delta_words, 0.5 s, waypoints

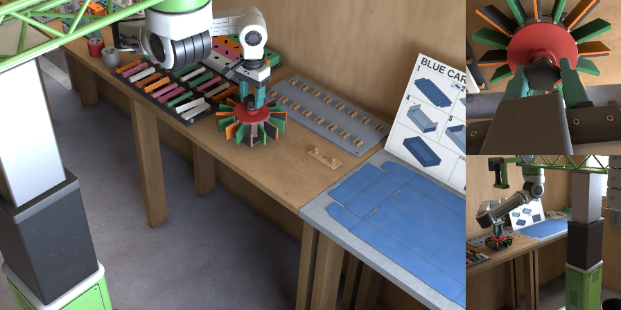R 44 1042 1448, 0 100 0, 76 0 -65, 43. Base. Camera 1161, -1 65 76, 100 1 0

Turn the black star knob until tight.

R left 2 cw 67 close 10 B500500500
